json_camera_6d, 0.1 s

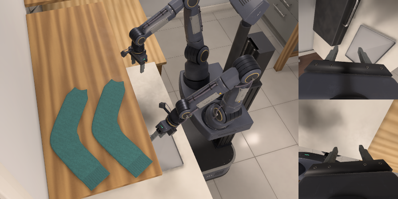R -64 -184 1704, -3 58 81, -61 -65 44, 69. L 35 181 1486, -54 62 57, 63 -15 76, 64. Base. Camera 1466, 3 -57 -82
{"right": {"position": [-0.064, -0.184, 1.704], "rotation": [-0.790, 0.486, -0.374, -0.613, -0.655, 0.443], "gripper": 0.069}, "left": {"position": [0.035, 0.181, 1.486], "rotation": [-0.558, -0.767, 0.316, 0.632, -0.146, 0.761], "gripper": 0.064}, "base": [0.000, 0.000, 0.000]}

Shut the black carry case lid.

{"right": {"position": [-0.064, -0.184, 1.704], "rotation": [-0.790, 0.486, -0.374, -0.613, -0.655, 0.442], "gripper": 0.069}, "left": {"position": [0.053, 0.188, 1.468], "rotation": [-0.627, -0.727, 0.280, 0.635, -0.270, 0.724], "gripper": 0.067}, "base": [0.000, 0.000, 0.000]}
